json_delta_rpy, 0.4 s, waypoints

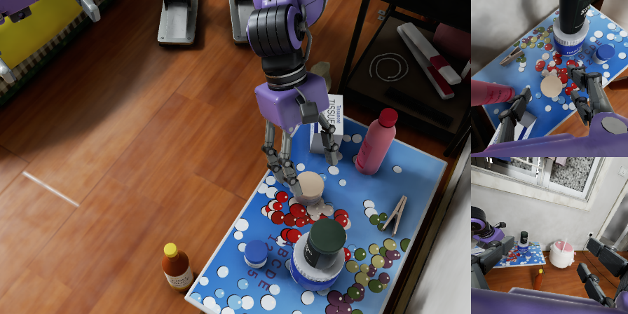R 564 -196 499, 78 62 -11, 62 -78 1, 128. L 627 173 243, 46 25 -85, 48 -88 0, 80. Camera 1033 41 964, -51 1 -86, 3 100 -1

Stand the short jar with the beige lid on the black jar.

{"right": {"position": {"x": 0.1, "y": 0.1, "z": -0.1}}, "left": {"position": {"x": 5.2, "y": 3.2, "z": -39.6}, "rotation": {"roll": 0.0, "pitch": 0.0, "yaw": 0.5}, "grip": 0.31}}
